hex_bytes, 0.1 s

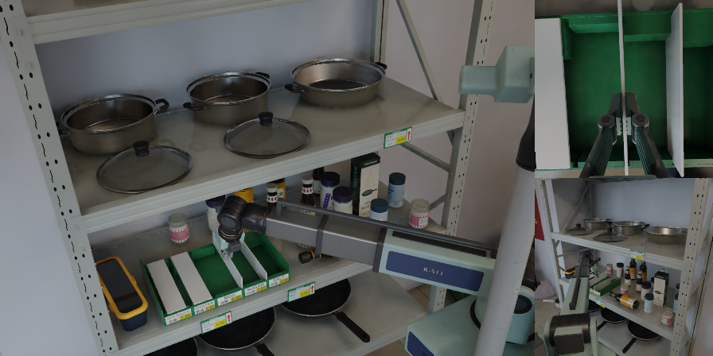R -169 991 1235, -17 91 37, 90 0 43, 3. Base. Camera 1075, -2 51 86, 100 5 0

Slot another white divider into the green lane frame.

7FE7FE81C80E7E57F8FF7800800800
